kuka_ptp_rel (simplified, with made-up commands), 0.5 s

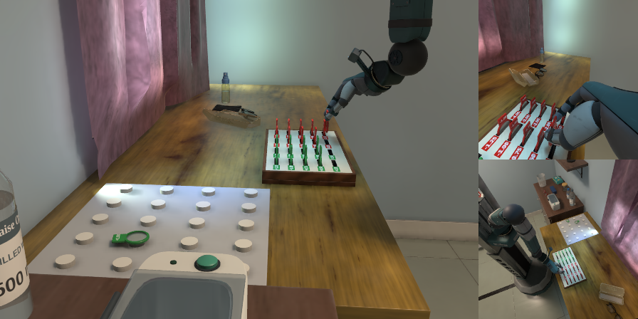R joints 23 53 131 -57 49, 518 -159 104, 54 26 -80, 49 -87 5, 7, tips 15 32 124, 15 64 125, 6 45 63. Torso joints 714. Base. Camera 85 833 354, 54 -77 -33, -82 -58 0

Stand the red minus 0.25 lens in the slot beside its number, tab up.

PTP_REL {A1 0.18, A2 2.24, A3 -1.29, A4 -0.77, A5 0.18}
GRIP(0.0)
